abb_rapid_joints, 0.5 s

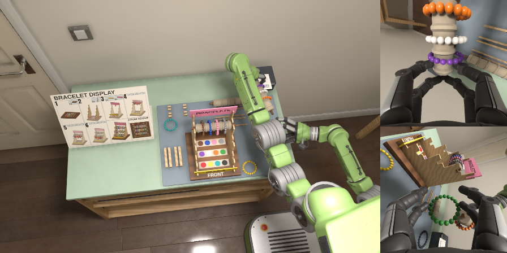R joints -25 -17 42 91 72 -72 -12, 472 180 197, 31 91 -26, 32 16 93, 60, tips 19 -38 147, 18 37 147, -18 41 146, -18 -40 147. L joints 14 54 37 15 77 -128 -36, 708 225 229, 15 -48 -87, -21 84 -50, 29, tips 19 22 145, 18 -23 146, -18 -10 144, -18 9 144. Torso joints 671. Base. Camera -45 622 1474, 41 -6 -91, -12 -99 1
T_ROB_R: MoveAbsJ [-25.4,-16.5,42.0,91.4,72.2,-72.1,-12.3], vmax, fine, tool0;
T_ROB_R: g_MoveTo 59.6;
T_ROB_R: Set_thumb [18.6,-38.2,147.0];
T_ROB_R: Set_index [18.4,37.5,146.7];
T_ROB_R: Set_middle [-18.4,40.5,146.3];
T_ROB_R: Set_ring [-18.4,-39.9,146.6];
T_ROB_L: MoveAbsJ [14.0,54.0,37.1,15.3,76.6,-128.4,-35.5], vmax, fine, tool0;
T_ROB_L: g_MoveTo 29.0;
T_ROB_L: Set_thumb [18.8,21.7,145.5];
T_ROB_L: Set_index [18.4,-23.3,145.6];
T_ROB_L: Set_middle [-18.4,-9.8,143.9];
T_ROB_L: Set_ring [-18.4,9.3,144.3];
Set_torso [670.8];
Set_base [0.0,0.0,0.0];

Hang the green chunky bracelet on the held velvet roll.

T_ROB_R: MoveAbsJ [-20.1,-8.1,39.3,88.0,83.7,-81.5,-33.6], vmax, fine, tool0;
T_ROB_R: g_MoveTo 59.9;
T_ROB_R: Set_thumb [18.6,-38.3,147.0];
T_ROB_R: Set_index [18.4,37.8,146.8];
T_ROB_R: Set_middle [-18.4,26.8,145.4];
T_ROB_R: Set_ring [-18.4,-25.0,144.9];
T_ROB_L: MoveAbsJ [14.0,53.9,37.4,15.1,76.8,-128.6,-35.3], vmax, fine, tool0;
T_ROB_L: g_MoveTo 14.3;
T_ROB_L: Set_thumb [18.8,-8.1,130.4];
T_ROB_L: Set_index [17.4,16.8,122.8];
T_ROB_L: Set_middle [-18.4,15.1,130.0];
T_ROB_L: Set_ring [-18.4,-12.8,133.2];
